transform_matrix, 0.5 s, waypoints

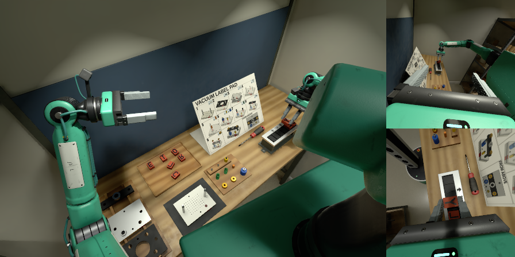R 508 -547 1005, -10 46 -88, 98 18 -1, 35. L 518 103 1343, -13 -98 -16, -98 11 14, 110. Camera 78 161 1696, 62 -27 -73, -43 -90 -2
right matrix: -0.154 0.983 -0.097 0.508 0.869 0.181 0.460 -0.547 0.470 -0.014 -0.882 1.005; gripper: 0.035
left matrix: 0.120 -0.984 -0.133 0.518 -0.175 0.111 -0.978 0.103 0.977 0.140 -0.159 1.343; gripper: 0.110

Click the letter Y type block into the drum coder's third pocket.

right matrix: -0.172 0.980 -0.100 0.508 0.869 0.199 0.453 -0.565 0.464 -0.009 -0.886 0.978; gripper: 0.020
left matrix: 0.120 -0.984 -0.134 0.518 -0.175 0.112 -0.978 0.104 0.977 0.140 -0.159 1.343
